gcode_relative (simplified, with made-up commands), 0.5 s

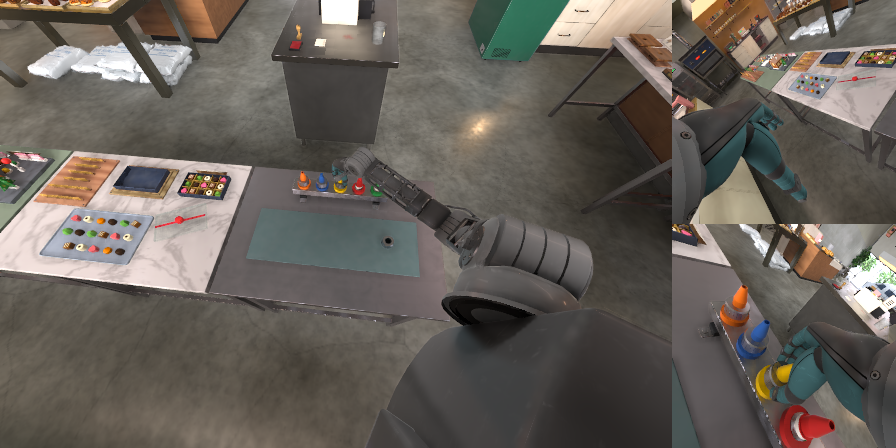R 477 -576 91, 0 0 -100, 84 -54 0, 38, tips 15 17 124, 24 70 126, 6 71 125, -10 43 56. L 553 292 437, 0 0 -100, -100 0 0, 96, tips 15 12 123, 21 -106 124, 4 -106 125, -13 -107 122. Base. Head -60 62. Camera 193 -56 819, 24 -41 -88, -86 -50 0

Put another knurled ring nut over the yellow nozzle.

T1 G91 G1 X-0.3 Y-2.1 Z0.7 A-0.2 B-0.3 C-45.5 S22.7
T1 M100 (thumb) 0.2 5.6 -2.1
T1 M100 (index) -0.4 -3.5 -1.3
T1 M100 (middle) -0.6 -2.2 -1.0
